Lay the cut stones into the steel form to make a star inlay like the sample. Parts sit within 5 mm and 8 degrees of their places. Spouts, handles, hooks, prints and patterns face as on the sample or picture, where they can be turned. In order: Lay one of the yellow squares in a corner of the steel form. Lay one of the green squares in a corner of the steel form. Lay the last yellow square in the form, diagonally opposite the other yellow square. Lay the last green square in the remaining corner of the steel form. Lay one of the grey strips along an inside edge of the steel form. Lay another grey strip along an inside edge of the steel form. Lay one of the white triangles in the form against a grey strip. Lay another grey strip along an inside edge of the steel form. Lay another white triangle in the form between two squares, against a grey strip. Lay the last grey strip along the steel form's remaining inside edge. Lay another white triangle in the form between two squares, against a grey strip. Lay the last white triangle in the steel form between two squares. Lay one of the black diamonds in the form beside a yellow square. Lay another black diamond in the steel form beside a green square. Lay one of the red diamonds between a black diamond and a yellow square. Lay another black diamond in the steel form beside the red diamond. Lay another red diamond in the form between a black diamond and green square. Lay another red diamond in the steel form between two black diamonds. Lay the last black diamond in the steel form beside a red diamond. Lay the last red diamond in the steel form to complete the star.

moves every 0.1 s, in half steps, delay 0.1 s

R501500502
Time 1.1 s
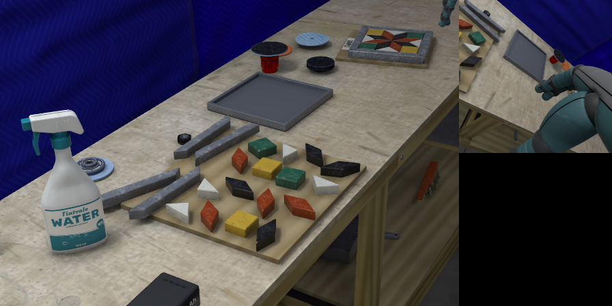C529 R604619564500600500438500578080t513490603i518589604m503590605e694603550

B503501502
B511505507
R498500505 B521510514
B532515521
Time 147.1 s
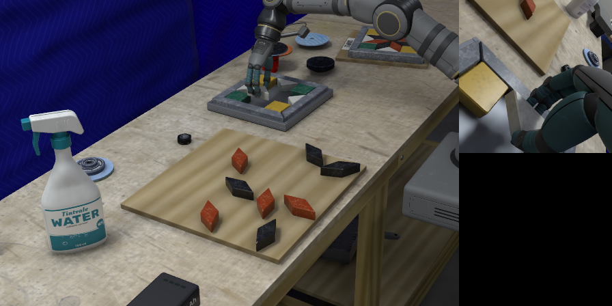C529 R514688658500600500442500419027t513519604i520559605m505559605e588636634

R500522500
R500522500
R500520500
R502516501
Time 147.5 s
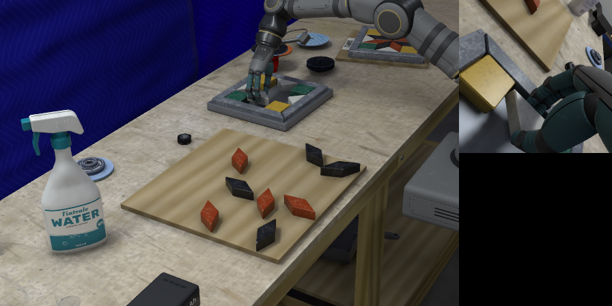C529 R514692658498600501442500419027t513519604i520559605m505559605e588636634

R502510501
hold
R500502500
hold
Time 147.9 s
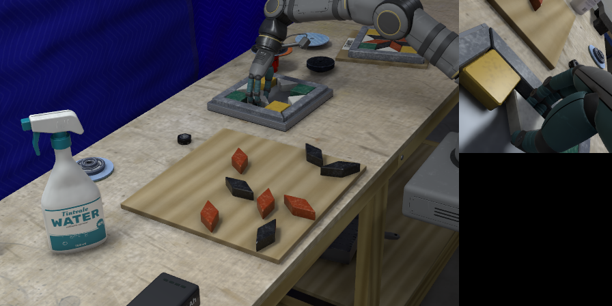C529 R514694658498600501442500419027t513519604i520559605m505559605e588636634

hold
R502498501
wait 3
R502498501
hold
hold
Rt500507499i500497499m500497499
R502500501t501500500i500499500m500499500
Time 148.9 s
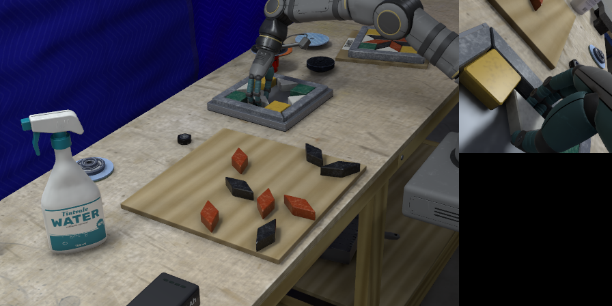C529 R514694659499600501442500419027t513519604i520559605m505559605e588636634

R502502501t500499500i500501500m500501500
Rt500499500i500502500m500502500
R502500501496500502500t500498500i500503500m500503500
R502498501491500506500
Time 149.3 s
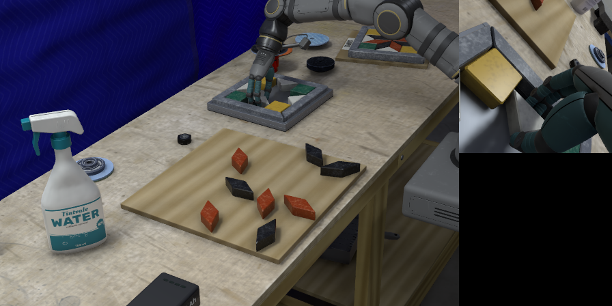C529 R514694659498600501442500419031t513517605i520561605m506561605e588636634

R503494502483500512500m500502500
R505494504477500518500
R506492505470500520500e512512524
R506494505470500520500
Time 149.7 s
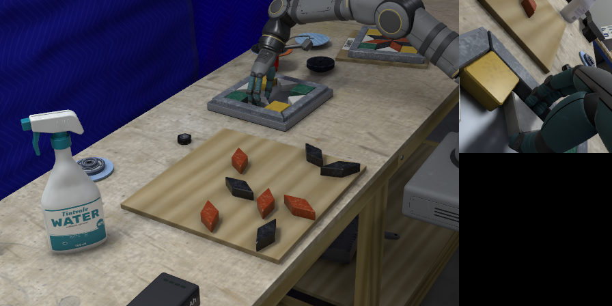C529 R514694659490599489443485419034t513516605i520562605m506563605e590637638

R498494499479500514500
R491496488
R486498482
R484500478
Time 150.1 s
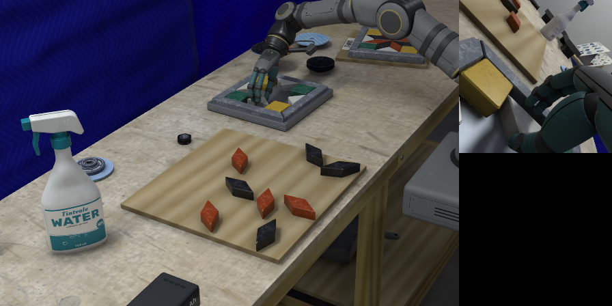C529 R513693657482596478444472422034t513516605i520562605m506563605e591639639

R487500480
R489498484
R494498491
hold
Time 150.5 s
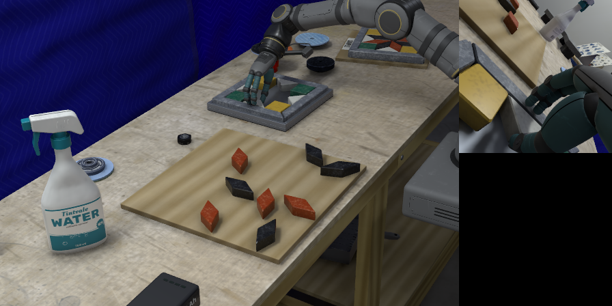C529 R511693654483596478444472422034t513516605i520562605m506563605e590638638

hold
Rt500501500
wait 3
R500500500
hold
Rt499502499
R500500500
hold
Rt500502500
hold
R502498501
R505498506
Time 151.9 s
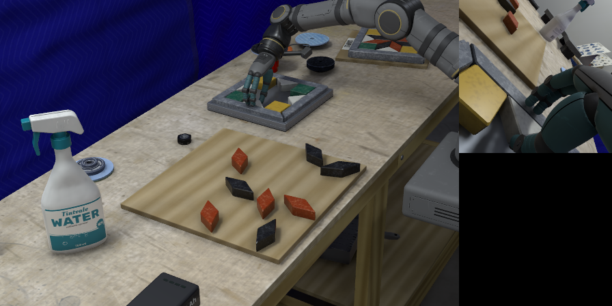C529 R511693654483596478444472422034t512515604i520562605m506563605e590638638

R506496509
R505490506
R502482501t500499500
R500474500
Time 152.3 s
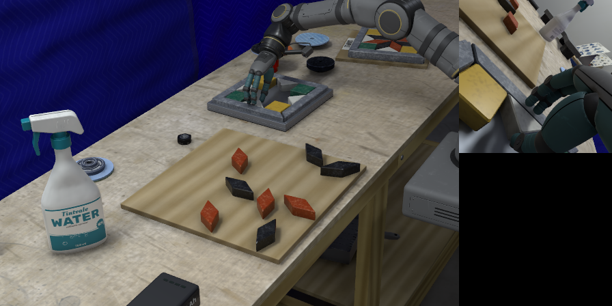C529 R511692655482596478444472422033t512517604i520562605m506563605e590638638

R500472500
R502472501
R502480501
hold
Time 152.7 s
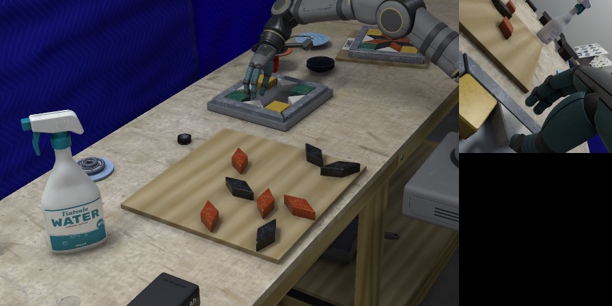C529 R511687655482596478444472422034t512516604i520562605m506563605e591637638

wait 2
Ri500501500
Rt500497501i499504501m499496498
Rt500489502i497513502m499485489
R500498500t500481500i496518500m499475473
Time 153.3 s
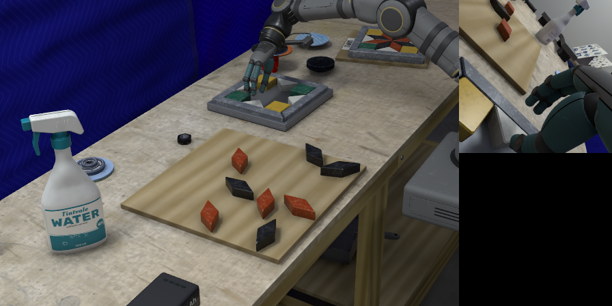C529 R511686655482596478444472422036t512514605i520565606m505560604e591637638

Rt500478498i495520498m500479465
Ri495515497m501489470
Rt501491498m501498487
Rm500499495
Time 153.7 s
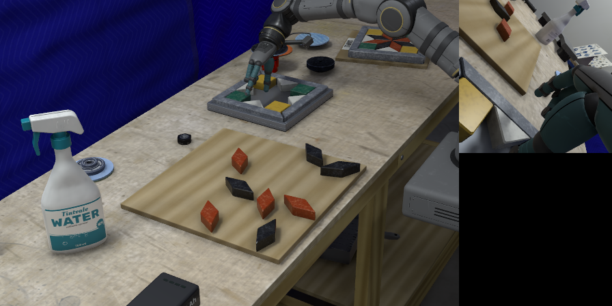C529 R511686655482596478444472422057t512492604i514588604m505536567e591637638

Rm500500497
Rt500499500
hold
hold
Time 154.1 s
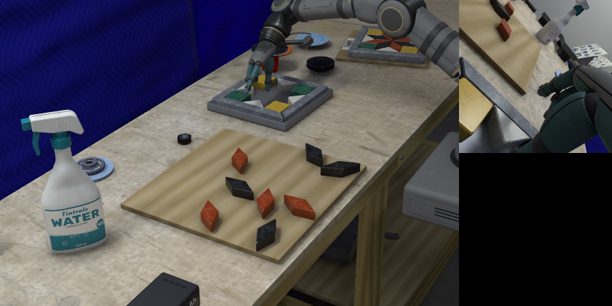C529 R511686655482596478444472422060t513490603i513588604m505536563e591637638

hold
R498500483500504500500t500503501i500497501
R496500462501508498500t500508501i500492499
R492500434505512496500t500510498i500488494
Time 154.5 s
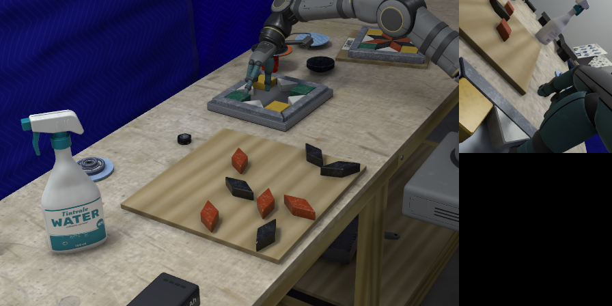C529 R511686653482596478443472423058t513491604i513586605m505536563e592634636

R490500413506516495500t500512492i500488489
R487500393508520493500t500511488i500490488
R487500383508522493500t500510488i500492492
R485502379508522493500t500505493i500497496
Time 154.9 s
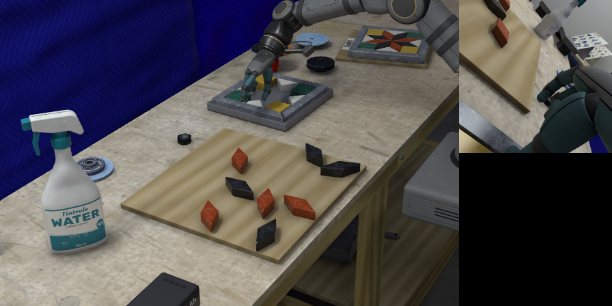C529 R509687636484597484434477428034t513506596i513570594m505536563e596622624

R485502376506522492500t500504497i500498499
R485502376506522492500t500499500
R485502376506524492500t500501500i501496499m500500499
R484502378506524492500t500502500i500499500
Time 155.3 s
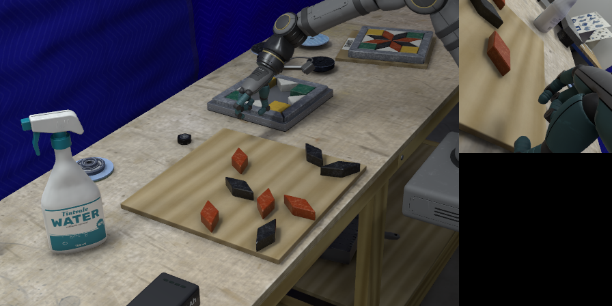C529 R506687613487599490423484438029t513510591i513567592m505536563e599615613

R484502378506522492500t500501500i500498500
R484504378504522491500t500502499i500501500e498494436
R484502378504522491500i500501500
R484504378504524491500
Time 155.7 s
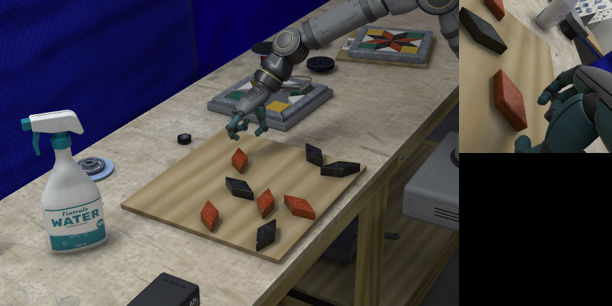C529 R503688590492600495414491450026t513512591i513565591m505536562e600613601

R484504381504524491500
R485504389503522492500
R487502403503518492500
R491500426502514494500
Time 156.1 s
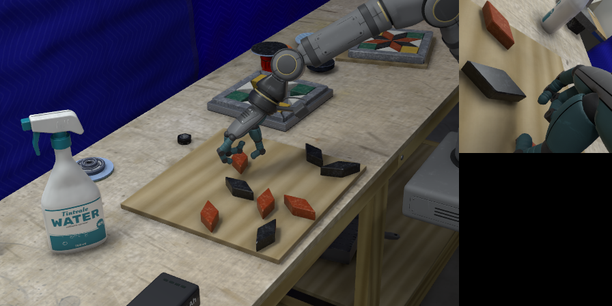C529 R500689568497600499407497462026t513513590i513566591m505536562e597616588

R494500448501510496500
R496500472
hold
hold
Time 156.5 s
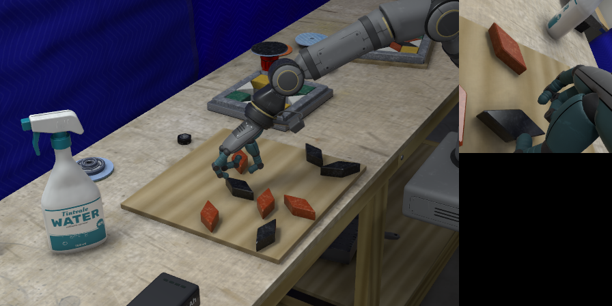C529 R499690559500600500405500468026t513513590i513566591m505536562e596618583

hold
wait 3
R502498504
hold
hold
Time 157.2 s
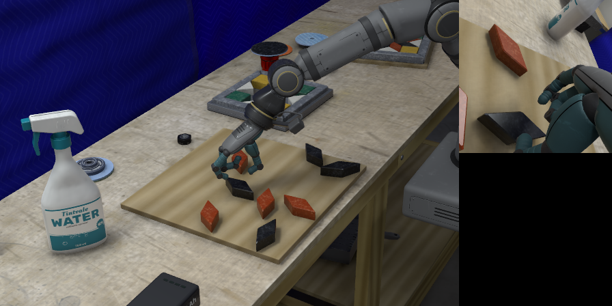C529 R499689559500600500405500468026t513513590i513566591m505536562e596618584

hold
R500514500500502500500
R500526500
R502532501
R500526503
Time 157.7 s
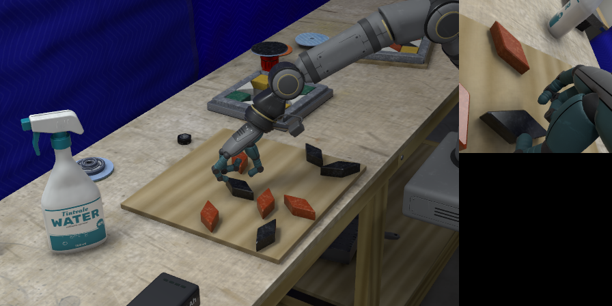C529 R499693559500600500405500468026t513513590i513566591m505536562e596619583

R500516503
hold
hold
hold
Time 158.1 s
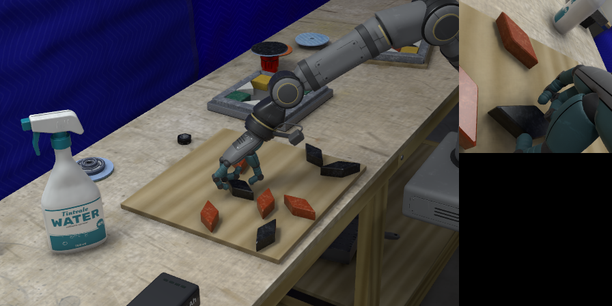C529 R499695559500600500405500468026t513513590i513566591m505536562e595620583

Rt501504500i501495500
hold
Ri500495500
Rt500502500i500495500
Ri500495500
